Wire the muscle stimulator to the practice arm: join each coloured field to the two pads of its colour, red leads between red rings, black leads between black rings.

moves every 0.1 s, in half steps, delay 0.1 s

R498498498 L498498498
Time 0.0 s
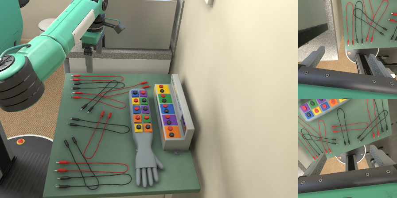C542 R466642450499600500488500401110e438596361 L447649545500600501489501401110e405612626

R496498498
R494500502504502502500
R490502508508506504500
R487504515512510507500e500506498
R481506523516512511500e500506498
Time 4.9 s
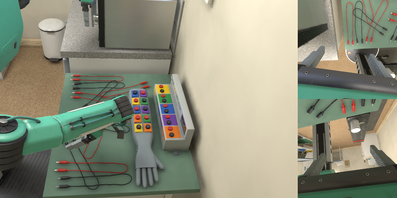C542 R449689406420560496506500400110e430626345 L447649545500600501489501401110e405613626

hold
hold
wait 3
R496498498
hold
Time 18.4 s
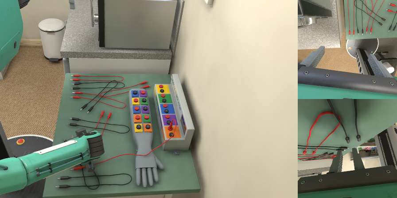C542 R448720427458564564416500445025e410649331 L432631547500600501489501401110e400610627

R471546531e511522516
R481546523
R490530510
hold
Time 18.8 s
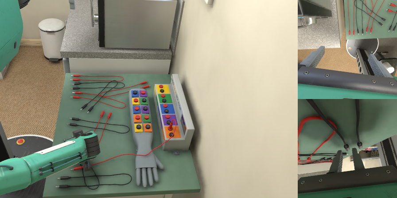C542 R444729433458564564416500445025e411653334 L432631547500600501489501401110e400610627

hold
hold
R500498500500500500475
hold
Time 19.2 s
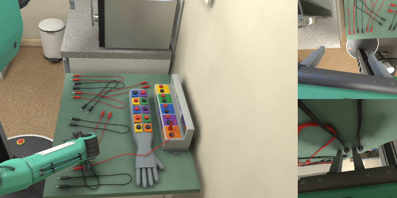C542 R443731433458564564416500445025e412654334 L432631547500600501489501401110e400610627

hold
hold
hold
hold
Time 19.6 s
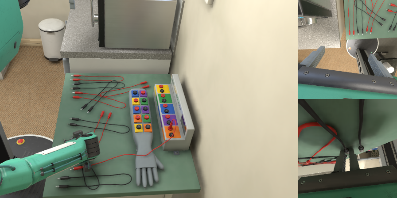C542 R443731433458564564416500445010e412654335 L432631547500600501489501401110e400610627

hold
hold
hold
hold
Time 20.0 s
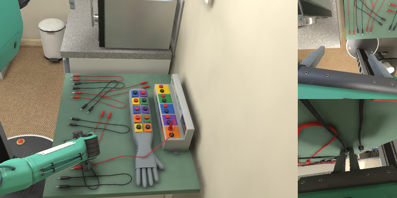C542 R443731433458564564416500445010e412654335 L432631547500600501489501401110e400610627

R500468500494494494500
R506438500488488489500
R524420501479484485500
R540420502477480483500e549436522
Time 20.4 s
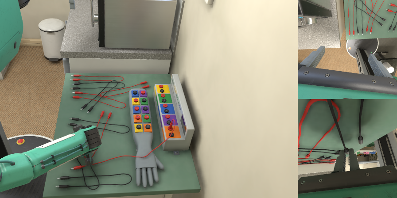C542 R445723433458570558419501441010e413649334 L432631547500600501489501401110e400610627

R558428502475478481500e557436534
R566440501477478479500e558442542
R572450501477478477500e554448544
R576452501479478477500e550452546
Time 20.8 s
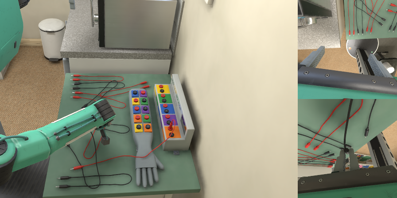C542 R458709434462584538430501429010e424637340 L432632547500600501489501401110e400610627

R576454501479478477500e548454550
R576456501481478475500e542456548
R576456501481478473500e536456545
R576456501483480473500e532460543
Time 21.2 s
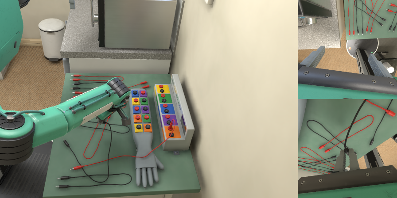C542 R474700434473594520442500418010e433627349 L432631547500600501489501401110e400609627

R576458499483480473500e530462545
R576460499485478473500e526460543
R576466499485478471500
R578470499487478471500
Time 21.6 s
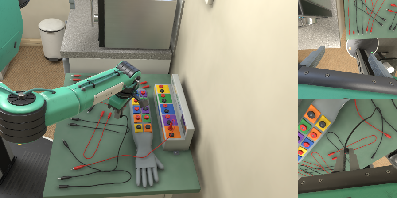C542 R489692434487599507454500411010e439618358 L432632547500600501489501401110e400610627

R578476499489480470500
R580482499489480470500
R580490499491478468500
R580492499491478468500e511492526
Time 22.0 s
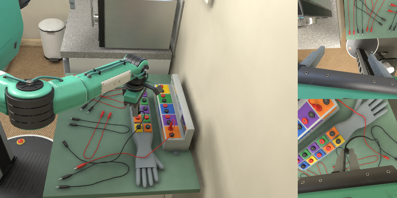C542 R508687434510599497470500405010e443614365 L432631547500600501489501401110e400610627

R578496497493478468500e509498520
R578496497495478468500e509504518
R578498495497478468500e506512512
R578500495497480466500e506514512
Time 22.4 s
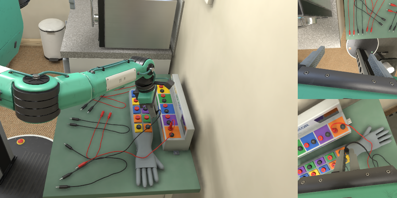C542 R525686434532594495486500401011e445613369 L432632547500600501489501401110e400610627

R574512495499480466500e506522510
R568528495499478468500
R552550494501478468500
R534566497503480470500
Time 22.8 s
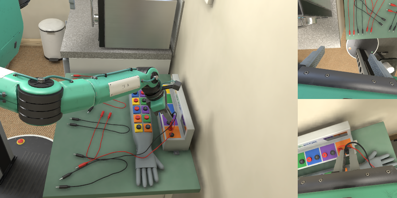C542 R541690433553585500501499400011e446617371 L432632547500600501489501401110e400610627

R512568498503484476500
R500556498501490486500e498536498
R494532498502496494500
hold
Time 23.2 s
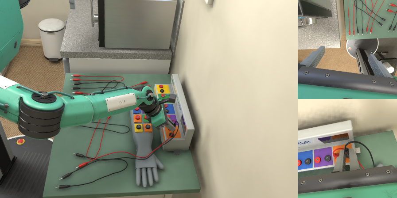C542 R544703433565576507511500401011e445627369 L432631547500600501489501401110e400610627

hold
R498498498
hold
hold
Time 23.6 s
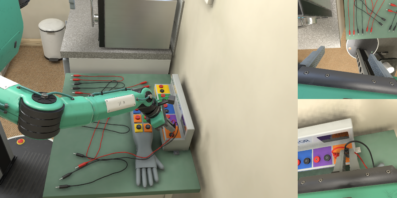C542 R544704433565576507511500401011e445627369 L432632547500600501489501401110e400610628

hold
hold
R496504500
R496508500500500502500
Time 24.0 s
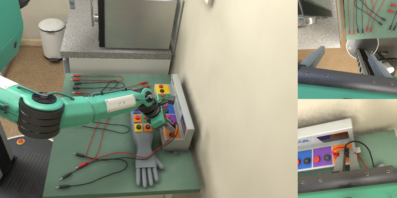C542 R544704433565576507511500401011e445627369 L432632547500600501489501401110e400610628

R496510500
R496508498
R496512498
R498512498
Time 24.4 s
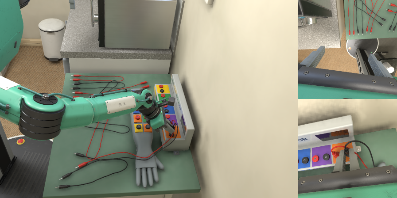C542 R543706433564577507511500401011e445629369 L432632547500600501489501401110e400610628

R498508498
R498504498
hold
hold
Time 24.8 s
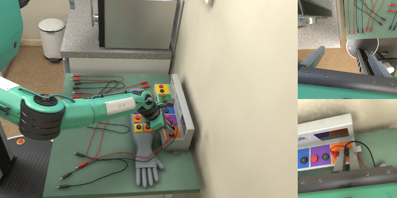C542 R543707433564576507511500401011e445630369 L432631547500600501489501401110e400610628

hold
hold
R498514498
R498522498
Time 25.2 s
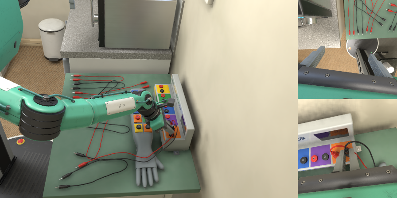C542 R543707433564576507511500401011e445630370 L432632547500600501489501401110e400610627

R496528498
R496528498
R496530498
R498526498
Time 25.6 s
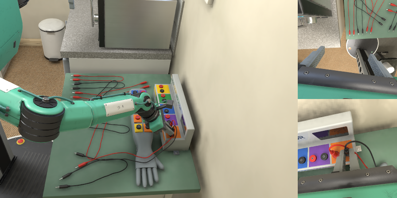C542 R543710433566575507511500401011e445632370 L432631547500600501489501401110e400609627

R496508498
R496496498
R496494498
hold
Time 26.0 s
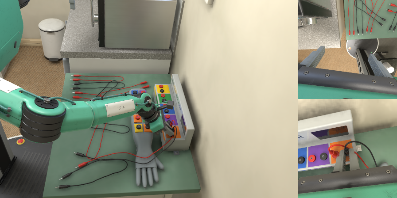C542 R543710433564576507511500401011e445632370 L432632547500600501489501401110e400610627

hold
hold
R496494498500500500514
hold
